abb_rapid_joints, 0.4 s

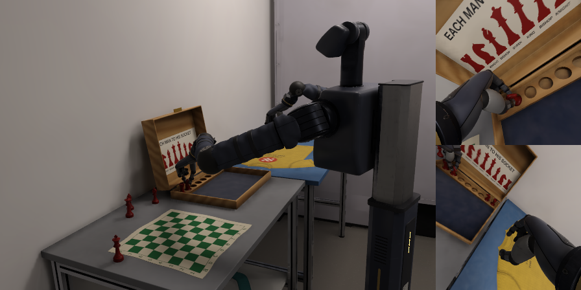R joints 73 59 -62 113 68 -74 32, 542 -223 223, -1 1 -100, 94 34 0, 22, tips 15 21 124, 15 73 125, 6 43 74, -10 40 66, -21 39 59. L joints 63 34 -70 79 33 -71 67, 681 218 56, 3 -1 -100, -95 -32 -3, 2, tips 15 -35 125, 16 -59 126, 7 -45 63, -10 -42 56, -22 -42 51. Torso joints 682. Base. Camera -555 1191 608, 71 -67 -24, -69 -72 -4
T_ROB_R: MoveAbsJ [73.1,58.8,-62.4,113.5,68.0,-73.6,32.4], vmax, fine, tool0;
T_ROB_R: g_MoveTo 21.7;
T_ROB_R: Set_thumb [15.2,21.2,124.1];
T_ROB_R: Set_index [15.0,72.7,125.4];
T_ROB_R: Set_middle [6.1,43.1,73.7];
T_ROB_R: Set_ring [-10.1,40.4,66.2];
T_ROB_R: Set_little [-21.2,39.4,59.3];
T_ROB_L: MoveAbsJ [62.8,33.8,-70.2,79.2,32.9,-70.6,66.8], vmax, fine, tool0;
T_ROB_L: g_MoveTo 1.9;
T_ROB_L: Set_thumb [14.9,-34.8,124.5];
T_ROB_L: Set_index [15.7,-58.9,125.7];
T_ROB_L: Set_middle [6.8,-44.6,62.8];
T_ROB_L: Set_ring [-10.5,-42.3,55.8];
T_ROB_L: Set_little [-22.0,-41.8,50.9];
Set_torso [682.3];
Set_base [0.0,0.0,0.0];

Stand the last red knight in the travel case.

T_ROB_R: Set_thumb [15.3,21.2,124.2];
T_ROB_R: Set_index [14.7,71.5,125.3];
T_ROB_R: Set_middle [5.7,43.6,73.8];
T_ROB_R: Set_ring [-10.2,40.4,66.4];
T_ROB_R: Set_little [-20.9,39.5,59.3];
T_ROB_L: g_MoveTo 17.5;
T_ROB_L: Set_thumb [14.9,-21.3,124.4];
T_ROB_L: Set_index [14.6,-71.6,125.6];
T_ROB_L: Set_middle [6.8,-45.6,65.8];
T_ROB_L: Set_ring [-10.5,-42.3,58.8];
T_ROB_L: Set_little [-22.0,-39.8,54.9];
